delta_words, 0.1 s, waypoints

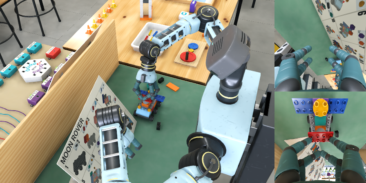R 5 950 917, -11 94 -32, 92 -2 -39, 42, tips 18 -28 131, 19 31 131, -19 6 125, -19 -5 125. L -61 879 605, 17 97 20, -75 -1 67, 43, tips 19 30 131, 19 -29 131, -19 -30 131, -19 30 131. Base. Camera 1973, -2 71 71, 100 3 0

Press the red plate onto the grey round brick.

R right 1 away 1 tipleft 1 close 15t500526491i500460483m500487492r500513492 L away 1 ccw 1 close 1t500500500i500500500m500501500r500500500 B500500500
